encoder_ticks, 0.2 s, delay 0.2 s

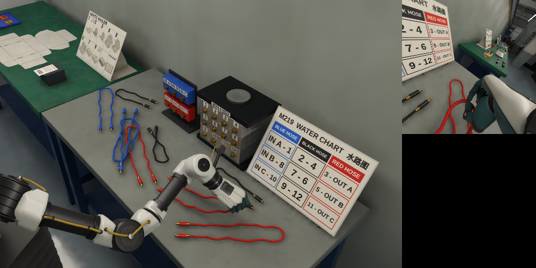R joints 27 47 72 -1 -88 90, 439 -697 973, 20 -17 -96, -23 -97 13, 0, tips 17 36 107, 19 53 109, 7 45 63, -10 43 56, -22 42 51. Torso joints 363. Base. Camera -425 -873 2010, 73 27 -64, 35 -94 1
2350,2585,2868,2032,1051,3068,0,17,36,107,19,53,109,7,45,63,-10,43,56,-22,42,51,363,0,0,2048

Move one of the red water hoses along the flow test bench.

2389,2577,2642,2084,1240,3046,0,20,56,94,23,35,95,7,45,63,-10,43,56,-22,42,51,363,0,0,2048
